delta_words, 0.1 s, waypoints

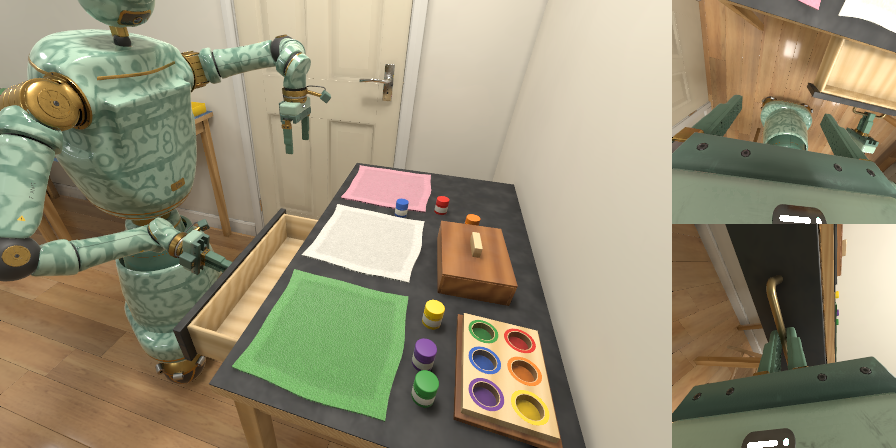R -274 575 639, 91 27 -30, 26 -96 -8, 10. L -110 347 938, 0 100 0, -30 0 -95, 110. Base. Camera 1298, 1 56 83, 100 -1 0

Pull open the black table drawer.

R left 13 up 1 away 2 tipaway 0 close 10 L left 1 up 1 tipaway 0 B499500500
